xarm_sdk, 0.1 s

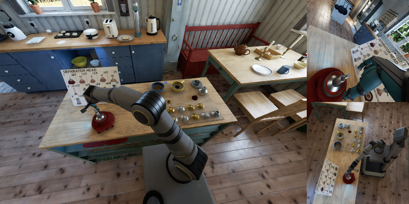R 443 464 189, 0 3 -100, 73 68 2, 48, tips 13 -3 105, 13 80 105, 5 36 63. Base. Head -8 52. Camera 14 149 725, 61 -9 -79, -15 -99 0
arm.set_servo_cartesian([442.5, 463.8, 188.7, 178.9, -1.1, 133.0])
arm.set_gripper_position(509)
arm.move_thumb(13.1, -2.9, 104.6)
arm.move_index(12.9, 79.5, 105.4)
arm.move_middle(5.1, 36.3, 62.6)
base.move(0.0, 0.0, 0.0)
head.move(-8.5, 52.0)

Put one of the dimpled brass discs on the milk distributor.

arm.set_servo_cartesian([452.6, 411.2, 178.7, 179.8, -3.9, 136.3])
arm.set_gripper_position(463)
arm.move_thumb(13.0, 0.7, 104.5)
arm.move_index(12.8, 76.6, 105.5)
arm.move_middle(5.0, 36.5, 62.9)
